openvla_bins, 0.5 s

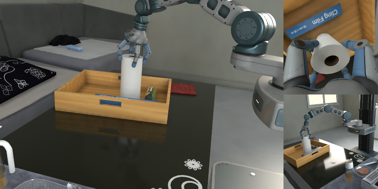R -49 -177 1330, -24 86 44, -19 -49 85, 101, tips 0 -60 157, 59 0 158, 0 60 157, -61 0 158. Camera 525, 7 -93 -35

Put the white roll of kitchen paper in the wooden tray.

128 129 128 128 128 128 173 128 121 128 138 130 128 126 137 128 118 130 128
